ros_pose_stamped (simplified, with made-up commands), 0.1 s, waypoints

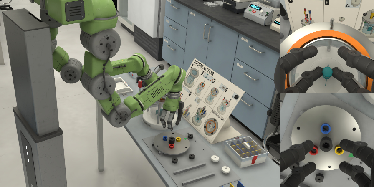R 436 -216 118, 0 0 -100, 94 33 0, 36, tips 18 -26 146, 18 26 147, -18 26 146, -18 -25 147. L 540 -20 166, 64 -8 -77, -12 -99 0, 28, tips 18 22 147, 18 -22 146, -18 -13 150, -18 14 149. Base. Camera -481 -1223 1033, 51 71 -49, 82 -57 3
right_pose: {position: {x: 0.4362, y: -0.2158, z: 0.1184}, orientation: {x: -0.578, y: -0.816, z: 0.001, w: 0.000}}
right_gripper: {position: 0.0357}
right_thumb: {thumb_x: 0.0185, thumb_y: -0.0261, thumb_z: 0.1463}
right_index: {index_x: 0.0184, index_y: 0.0256, index_z: 0.1466}
right_middle: {middle_x: -0.0184, middle_y: 0.0259, middle_z: 0.1460}
right_ring: {ring_x: -0.0184, ring_y: -0.0255, ring_z: 0.1466}
left_pose: {position: {x: 0.5405, y: -0.0197, z: 0.1665}, orientation: {x: 0.938, y: -0.055, z: 0.342, w: 0.021}}
left_gripper: {position: 0.0277}
left_thumb: {thumb_x: 0.0184, thumb_y: 0.0219, thumb_z: 0.1467}
left_index: {index_x: 0.0184, index_y: -0.0218, index_z: 0.1462}
left_middle: {middle_x: -0.0184, middle_y: -0.0126, middle_z: 0.1497}
left_ring: {ring_x: -0.0184, ring_y: 0.0141, ring_z: 0.1495}
base: {forward: 0.0000, left: 0.0000, turn_left: 0.000}

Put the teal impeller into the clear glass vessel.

right_pose: {position: {x: 0.4358, y: -0.2167, z: 0.1183}, orientation: {x: -0.578, y: -0.816, z: 0.001, w: 0.000}}
right_gripper: {position: 0.0358}
right_thumb: {thumb_x: 0.0184, thumb_y: -0.0263, thumb_z: 0.1463}
right_index: {index_x: 0.0184, index_y: 0.0264, index_z: 0.1460}
right_middle: {middle_x: -0.0184, middle_y: 0.0263, middle_z: 0.1461}
right_ring: {ring_x: -0.0184, ring_y: -0.0265, ring_z: 0.1461}
left_pose: {position: {x: 0.5404, y: -0.0197, z: 0.1667}, orientation: {x: 0.937, y: -0.052, z: 0.344, w: 0.016}}
left_gripper: {position: 0.0278}
left_thumb: {thumb_x: 0.0184, thumb_y: 0.0220, thumb_z: 0.1468}
left_index: {index_x: 0.0184, index_y: -0.0222, index_z: 0.1463}
left_middle: {middle_x: -0.0184, middle_y: 0.0027, middle_z: 0.1441}
left_ring: {ring_x: -0.0184, ring_y: -0.0001, ring_z: 0.1446}
base: {forward: 0.0002, left: 0.0002, turn_left: 0.000}
